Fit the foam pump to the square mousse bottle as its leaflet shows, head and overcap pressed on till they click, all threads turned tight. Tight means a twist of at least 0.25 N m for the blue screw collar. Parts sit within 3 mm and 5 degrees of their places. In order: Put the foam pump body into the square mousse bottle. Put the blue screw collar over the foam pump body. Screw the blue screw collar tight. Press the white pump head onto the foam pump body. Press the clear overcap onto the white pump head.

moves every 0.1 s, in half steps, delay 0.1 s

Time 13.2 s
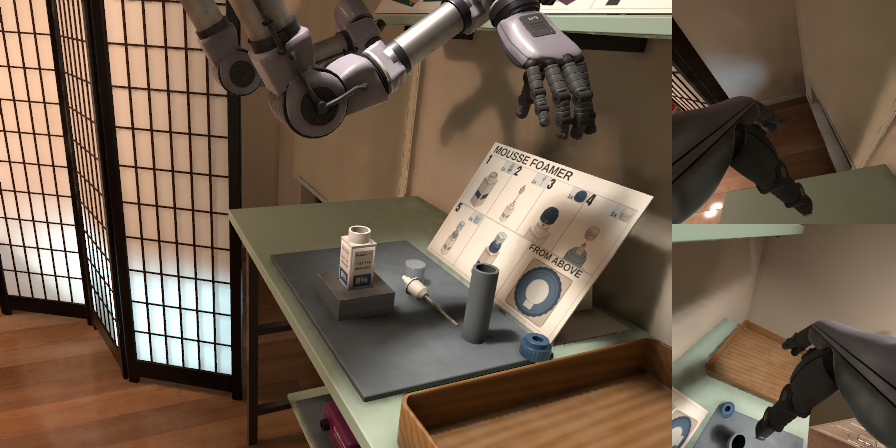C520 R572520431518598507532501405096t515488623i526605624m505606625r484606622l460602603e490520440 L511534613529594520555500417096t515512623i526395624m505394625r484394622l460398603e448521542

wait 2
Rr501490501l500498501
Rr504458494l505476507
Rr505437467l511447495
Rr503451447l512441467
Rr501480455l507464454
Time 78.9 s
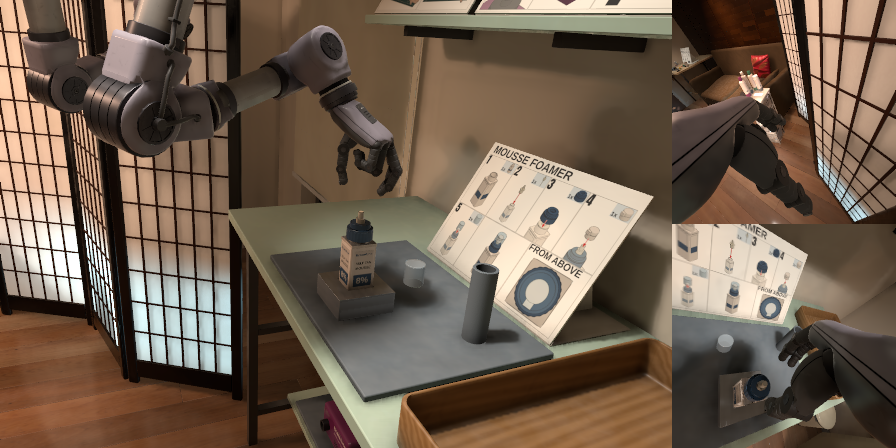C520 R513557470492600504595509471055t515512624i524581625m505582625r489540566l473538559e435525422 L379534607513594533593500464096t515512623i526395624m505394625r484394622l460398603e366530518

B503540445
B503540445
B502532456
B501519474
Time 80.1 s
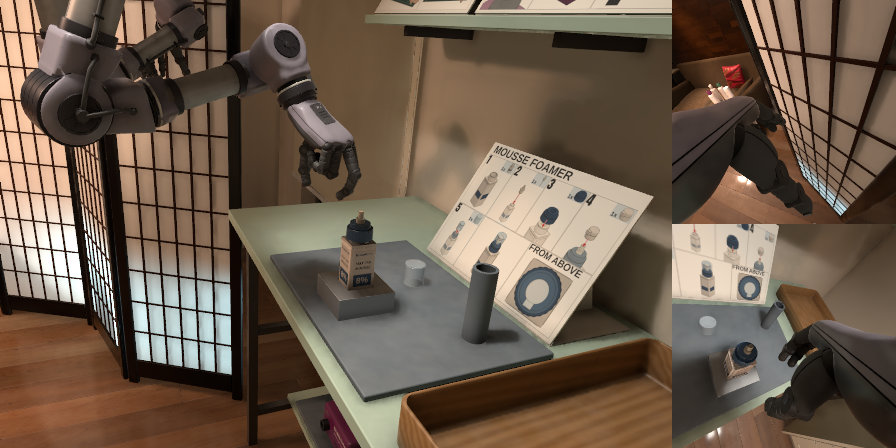C520 R497558464492600505588509454054t515512624i524581625m505582625r489540566l473538559e412526431 L391534623519594530585500447096t515512623i526395624m505394625r484394622l460398603e362530538

R539506552500468508500t500505500m500495500
R538510556500464508500t500505500i500496500m500495500
R535514560501464506500t500504500i500496500m500495500
R535516562501464504500t500503500i500496500m500496500
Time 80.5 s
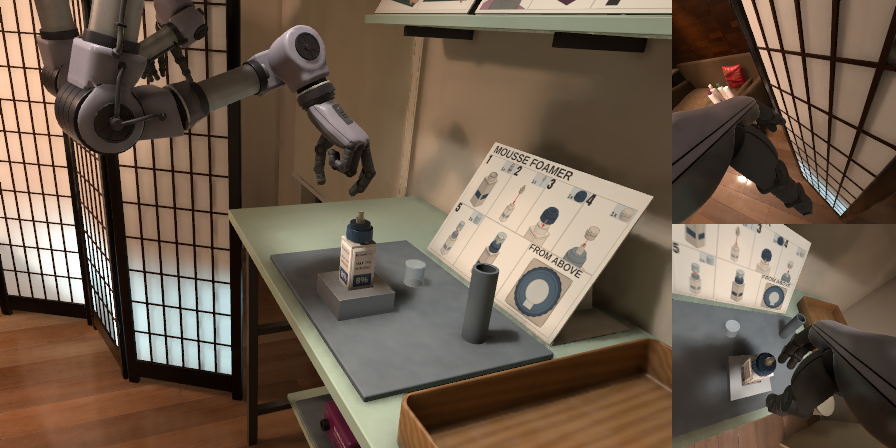C520 R505559475486599502596514477043t515518624i523576625m505576625r489540566l473538559e423530437 L391534623519594530585500447096t515512623i526395624m505394625r484394622l460398603e362530538

R533518561501464504500t500503500m500497500
R531522561501464504500t500504500i500499500
R528526565502464502500t501514497i500494499m500494498r500500498l500500498
R528528566504464503500t500501500i500500501m500499500r500500501l500500501
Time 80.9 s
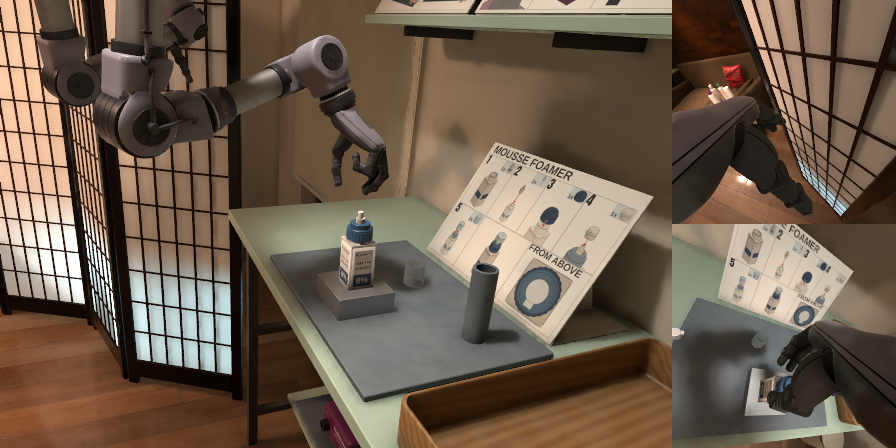C520 R511563487483598499598517499037t515521624i523572625m505572625r489540566l473538559e430531442 L391534623519594530585500447096t515512623i526395624m505394625r484394622l460398603e362530538

R526530568504464501500t500505499i500497500m500497500r500500499l500499500
R526532568504464499500t499494502i500502501m500503502r500500501l500500501
R521534569504464499500m500502501
R521538571506464499500
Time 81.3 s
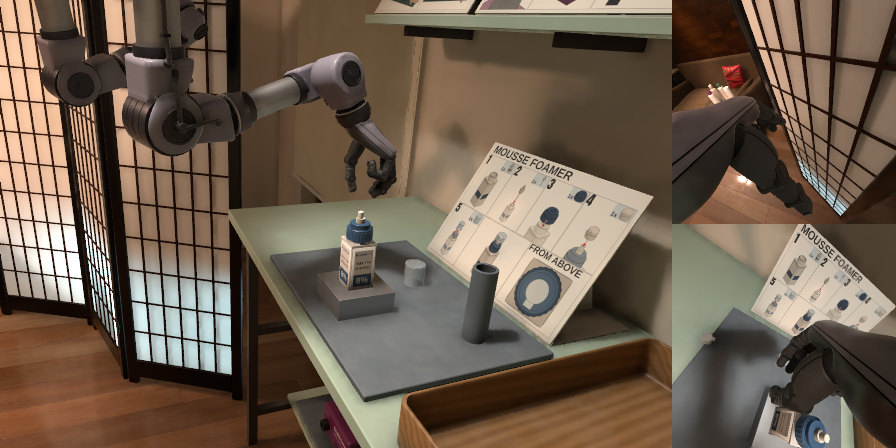C520 R517570503482598495594518529031t515525624i523570625m505571625r489540565l473537559e439531452 L391534623519594530585500447096t515512623i526395624m505394625r484394622l460398603e362530538

R521540573507464497500t500498500i500501500
R519542571507466495500
R517548572507464495500
R512552574505464493500
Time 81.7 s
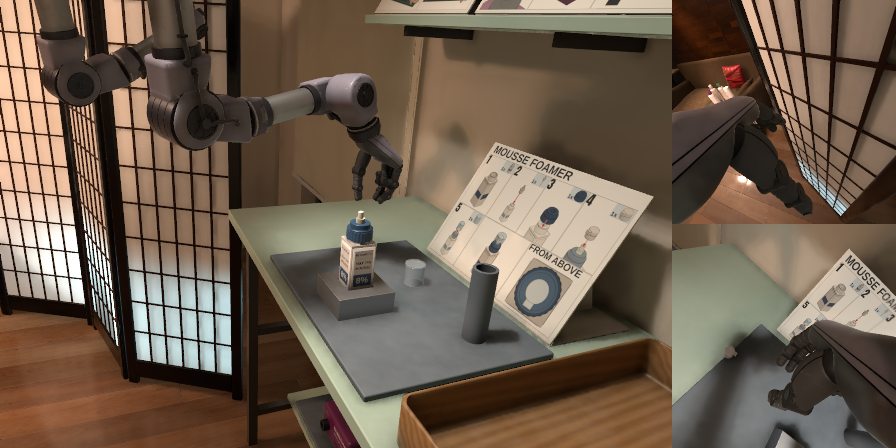C520 R522579518485599495583515554035t515522624i523572626m505572626r489540566l473538559e445530460 L391534623519594530585500447096t515512623i526395624m505394625r484394622l460398603e362530538

R508556575508466491500
R502560574508466491500
R491568568508466489500
R480572559509468487500
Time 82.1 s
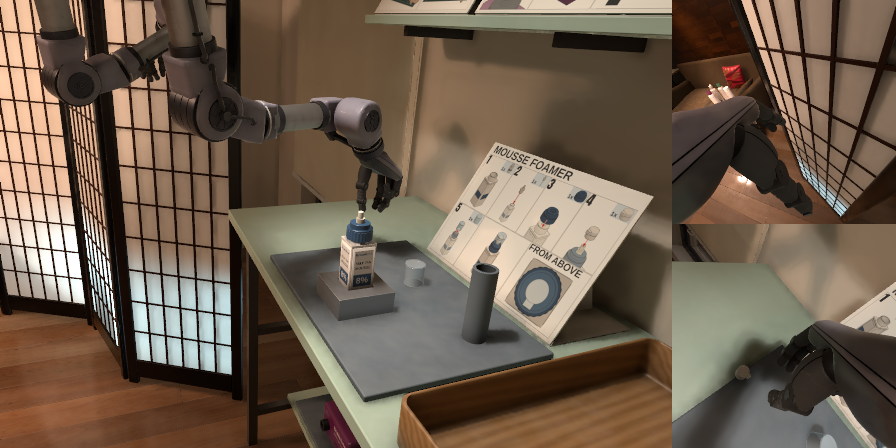C520 R524592534492600496567509574035t515522624i523572626m505572626r489540566l473538559e450528469 L391534623519594530585500447096t515512623i526395624m505394625r484394622l460398603e362530538

R471560533508478489500
R471542513506484491500
R479526502
R490514500502496498500
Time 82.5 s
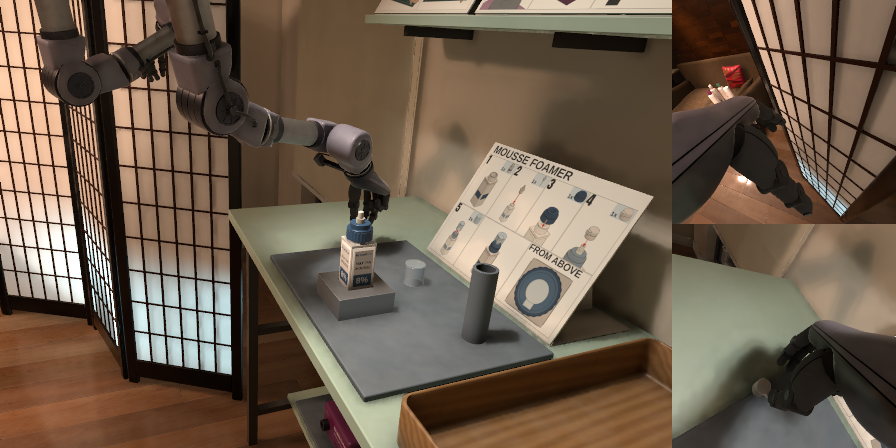C520 R519603540499600499554501584035t515522624i523572626m505572626r489540566l473538559e449527471 L391534623519594530585500447096t515512623i526395624m505394625r484394622l460398603e362530538

hold
R498502498
hold
hold
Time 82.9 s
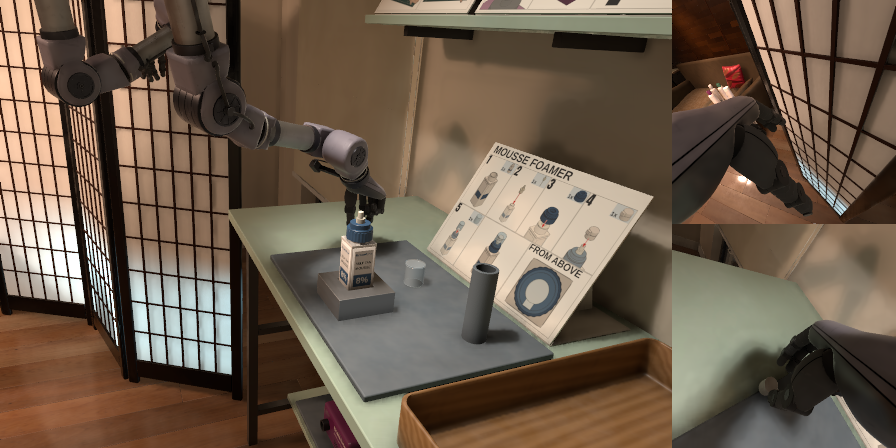C520 R518604540500600500554500584035t515522624i523572626m505572626r489540566l473538559e449527471 L391534623519594530585500447096t515512623i526395624m505394625r484394622l460398603e362530538

R500494500500488500500
R500488500500476500500
R502486500500468500500
R500486500500466500500
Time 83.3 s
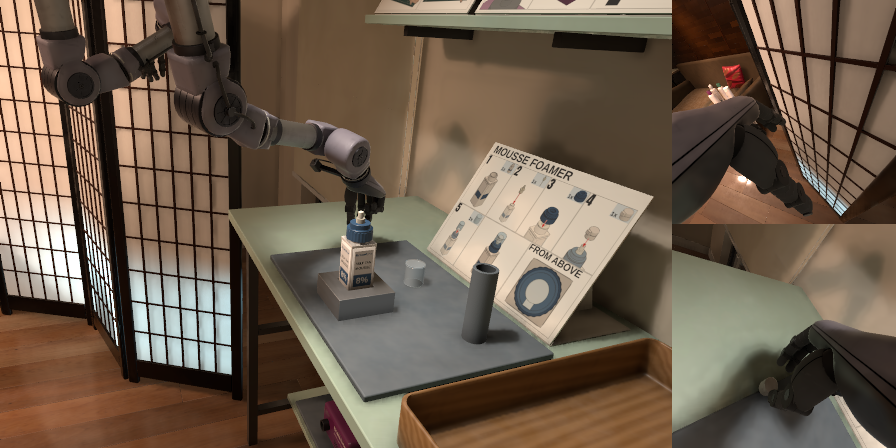C520 R518602540500600500544500590035t515522624i523572626m505572626r489540566l473538559e451527470 L391534623519594530584500447096t515512623i526395624m505394625r484394622l460398603e362530538

R500484500500466500500
R500486498500468500500
R500496498500468500500
R500508498500470502500
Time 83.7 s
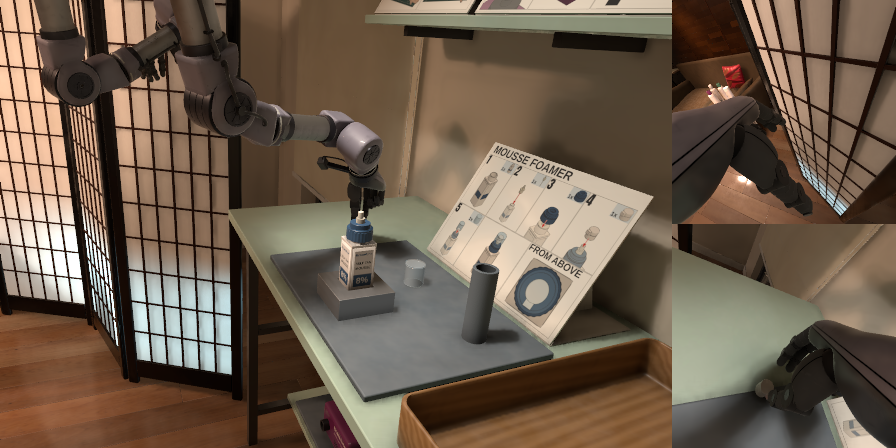C520 R518599540501600500521500598035t515522624i523572626m505572626r489540566l473538559e456527469 L391534623519594530584500447096t515512623i526395624m505394625r484394622l460398603e362530538

R500518498500478502500
R500520498500486500500
R498516498
R500508500
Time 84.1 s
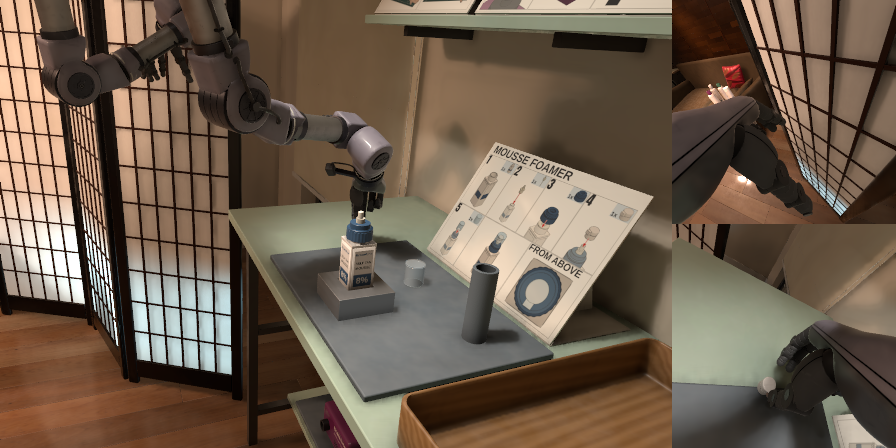C520 R518603540500600500506500600035t515522624i523572626m505572626r489540566l473538559e459526469 L391534623519594530585500447096t515512623i526395624m505394625r484394622l460398603e362530538

R500504502
hold
hold
hold
R500484500
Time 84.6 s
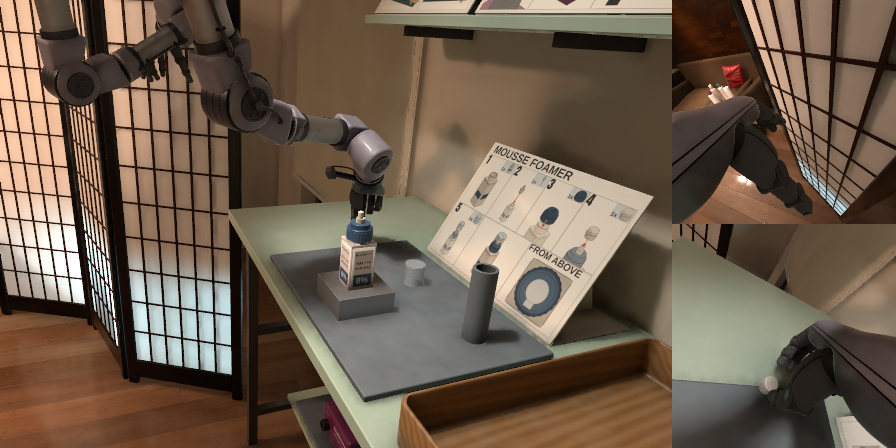C520 R518604540500600500506500600035t515522624i523572626m505572626r489540566l473538559e460526470 L391534623519594530585500447096t515512623i526395624m505394625r484394622l460398603e362530538

R500470500
R500464500500498500500
R500468500
R500480500
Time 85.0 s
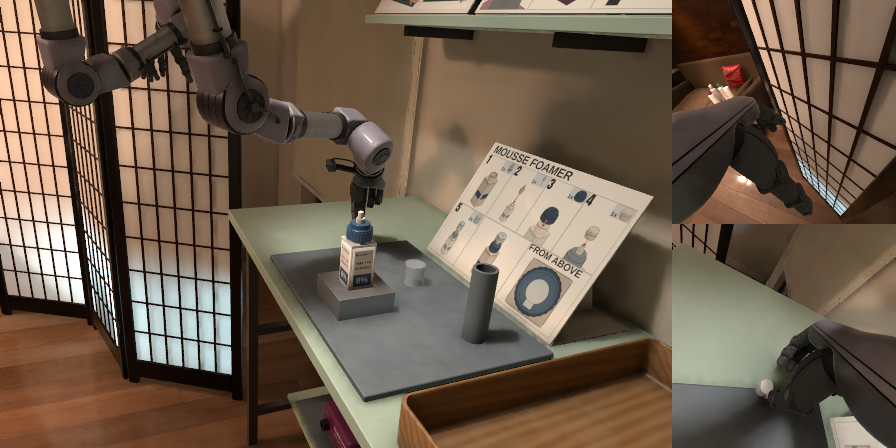C520 R518599540500600500505500600035t515522624i523572626m505572626r489540566l473538559e458526469 L391534623519594530585500447096t515512623i526395624m505394625r484394622l460398603e362530538

hold
hold
hold
B500499500
B501490500
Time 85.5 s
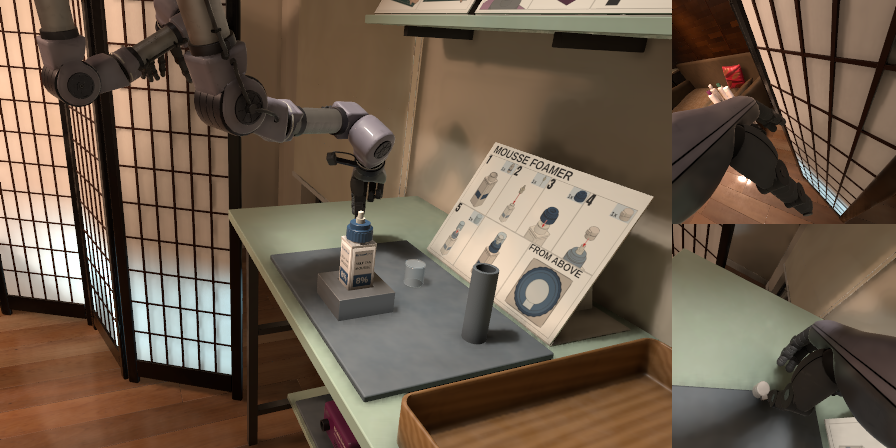C520 R518596540500600500505500600035t515522624i523572626m505572626r489540566l473538559e458527468 L391534623519594530585500447096t515512623i526395624m505394625r484394622l460398603e362530538

B502475500
B503461500
B504456499
B503461499
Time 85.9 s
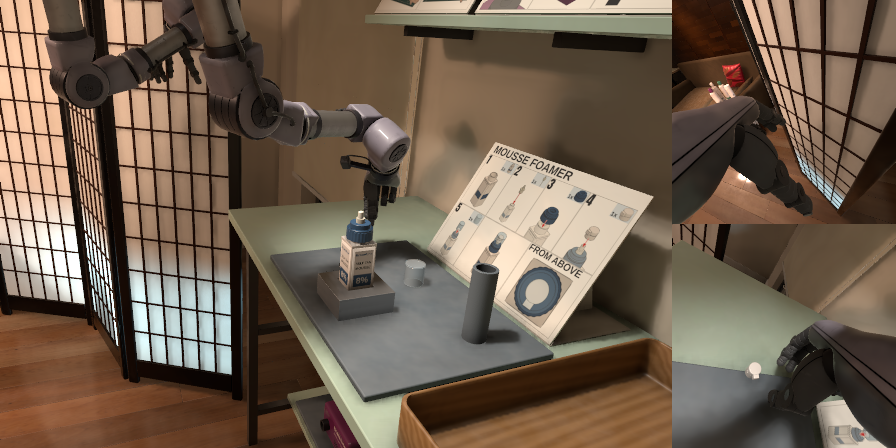C520 R527596532500600500505500600035t515522624i523572626m505572626r489540566l473538559e465527462 L400534615519594529584500446096t515512623i526395624m505394625r484394622l460398603e369530532

B502473500
hold
hold
hold
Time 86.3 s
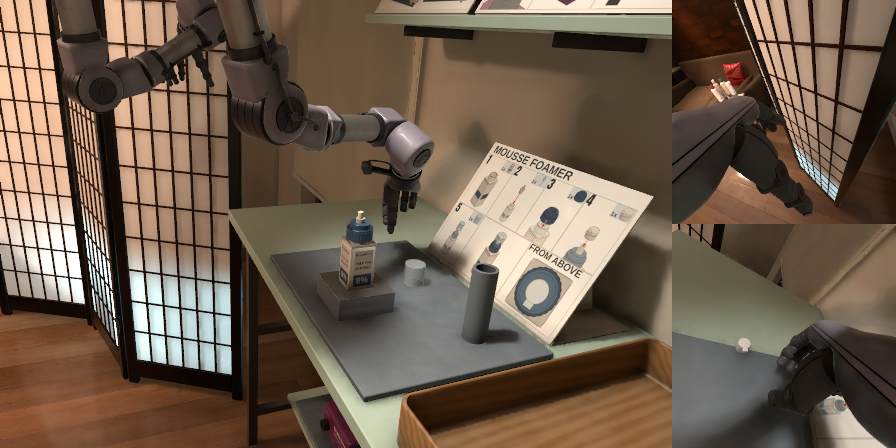C520 R535596526500600500505500600035t515522624i523572626m505572626r489540566l473538559e475527454 L408534609519594530584500447096t515512623i526395624m505394625r484394622l460398603e378530524

hold
hold
hold
R485492513500488500500
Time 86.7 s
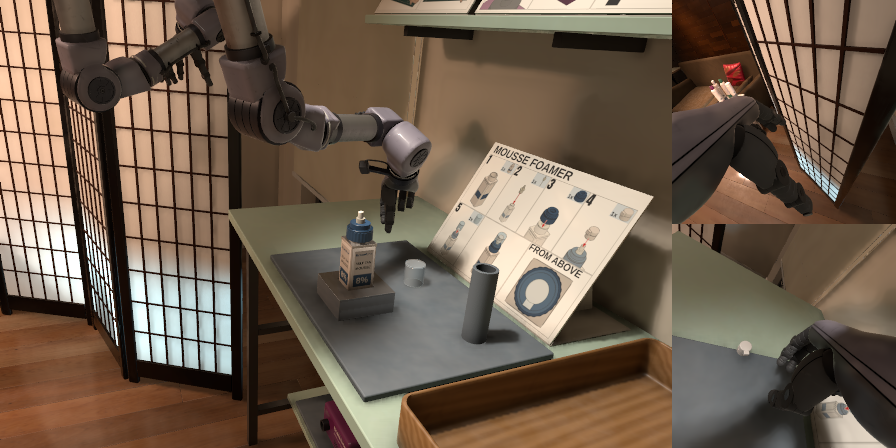C520 R534596527500600500505500600035t515522624i523572626m505572626r489540566l473538559e474527455 L407534610519594530584500446096t515512623i526395624m505394625r484394622l460398603e378530525

R468486527500474500500
R458494537500466500500
R454510538500466500500
R456522538500466500500
